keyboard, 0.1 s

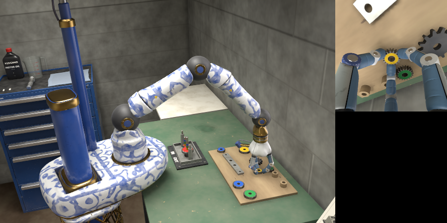R 335 865 1204, 1 100 1, 78 -1 63, 23, tips 0 -19 146, 17 11 146, -17 10 146. Base. Camera 891, -3 42 91, 100 7 0

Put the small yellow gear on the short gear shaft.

> x15
